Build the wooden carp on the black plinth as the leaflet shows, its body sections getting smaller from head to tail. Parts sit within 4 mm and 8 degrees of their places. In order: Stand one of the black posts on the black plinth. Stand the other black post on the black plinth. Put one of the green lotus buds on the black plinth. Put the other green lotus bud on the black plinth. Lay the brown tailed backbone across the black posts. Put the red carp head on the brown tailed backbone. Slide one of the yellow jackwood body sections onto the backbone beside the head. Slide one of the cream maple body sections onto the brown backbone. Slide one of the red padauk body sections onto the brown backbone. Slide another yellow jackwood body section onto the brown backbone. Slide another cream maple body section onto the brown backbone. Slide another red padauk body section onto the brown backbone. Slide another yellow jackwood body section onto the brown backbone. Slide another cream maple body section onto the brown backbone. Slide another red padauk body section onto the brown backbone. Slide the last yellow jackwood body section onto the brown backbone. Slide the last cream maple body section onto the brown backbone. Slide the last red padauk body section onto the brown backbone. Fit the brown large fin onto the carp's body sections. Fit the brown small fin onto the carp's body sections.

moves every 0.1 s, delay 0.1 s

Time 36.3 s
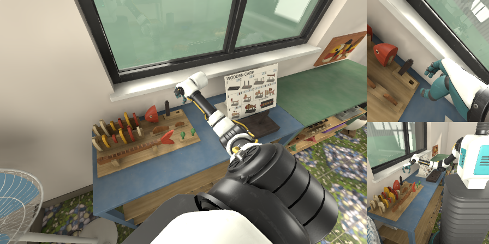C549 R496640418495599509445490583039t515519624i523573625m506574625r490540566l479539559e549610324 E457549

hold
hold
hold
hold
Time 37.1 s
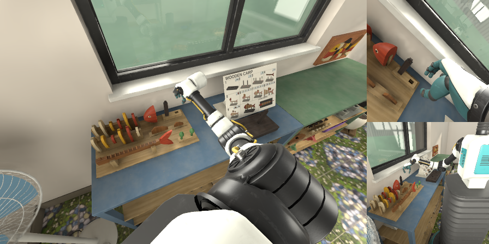C549 R495640418495599509445489583039t515519624i523573625m506574625r490540566l479539559e546610323 E457549

R487498497502503501500
R473498496503506502500
R457499494505509503500
R452499494505511503500
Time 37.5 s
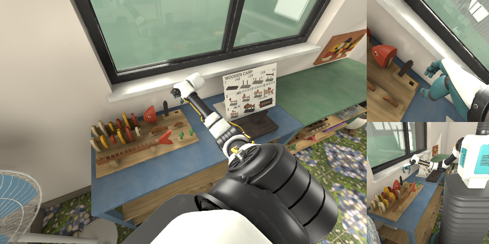C549 R490640418494599511448487585039t515519624i523573625m506574625r490540566l479539559e541612322 E457549

R457499494505510503500
R468498496504508502500
R483498498
R493499498
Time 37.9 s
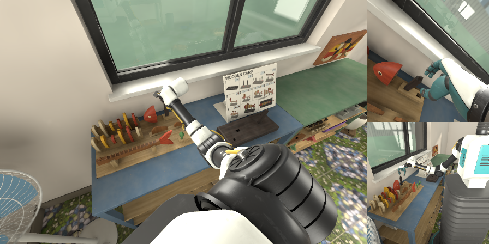C549 R475640417492598518460480590039t515519624i523573625m506574625r490540566l479539559e526617318 E457549

R499498499501501500500
hold
hold
hold
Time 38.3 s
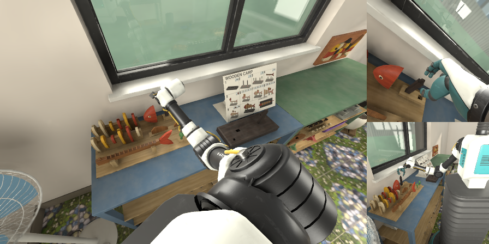C549 R473640417492598519462479590039t515519624i523573625m506574625r490540566l479539559e523618317 E457549

R498506502497499499500t500506500i500495500m500495500
R497515506494499498500
R496522509491500497500t500505500i500495500m500495500
R496523508491500496500t500505500i500495500m500495500
